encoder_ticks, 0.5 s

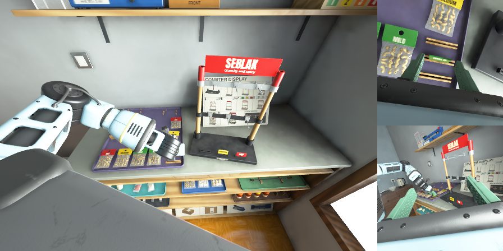R joints -4 46 29 109 146 -69 106, 362 -366 293, 40 90 18, 91 -40 -1, 101. L joints 102 41 -124 117 41 -73 -62, 460 244 48, 49 22 -84, 41 -91 -1, 62. Torso joints 503. Base. Head 21 42. Camera 111 30 585, 69 26 -67, 35 -94 0
1999,2576,2377,3284,3708,1263,3252,101,3205,2516,642,3381,2513,1218,1338,62,503,0,0,2048,2284,2526

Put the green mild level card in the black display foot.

1999,2576,2378,3285,3708,1263,3252,101,3188,2507,635,3342,2498,1246,1335,62,502,0,0,2048,2284,2526
